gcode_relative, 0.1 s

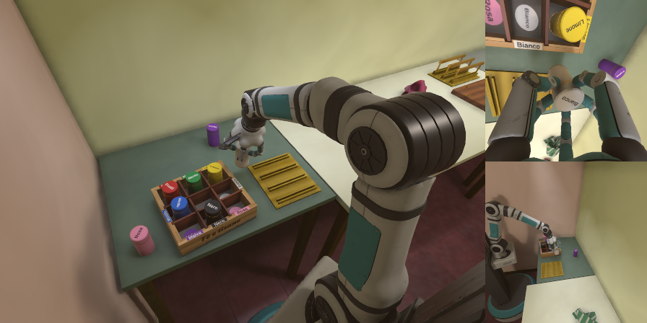R 560 -201 170, 35 -15 -93, 47 -82 31, 46, tips 0 -29 146, 29 -10 146, 20 27 146, -18 24 146, -28 -9 146. Base. Camera 87 282 786, 49 -50 -71, -70 -71 1

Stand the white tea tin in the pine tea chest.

G91 G1 X-5.9 Y22.3 Z-0.7 A0.4 B-0.2 C2.0 S31.7
